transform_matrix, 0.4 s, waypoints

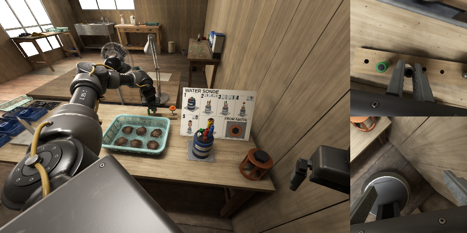R 370 -125 359, 19 -23 -95, 6 -97 25, 110. L 571 635 77, 31 23 -92, 60 -80 0, 14. Head 40 41. Camera 115 55 633, 58 49 -65, 64 -76 0
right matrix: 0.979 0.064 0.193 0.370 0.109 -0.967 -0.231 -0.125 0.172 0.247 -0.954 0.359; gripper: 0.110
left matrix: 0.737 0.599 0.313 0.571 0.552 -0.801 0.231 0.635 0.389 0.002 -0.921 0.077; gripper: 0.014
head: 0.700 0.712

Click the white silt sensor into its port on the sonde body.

right matrix: 0.979 0.063 0.194 0.369 0.108 -0.967 -0.231 -0.125 0.173 0.247 -0.954 0.359
left matrix: 0.774 0.541 0.329 0.570 0.500 -0.841 0.208 0.612 0.389 0.003 -0.921 0.158; gripper: 0.000
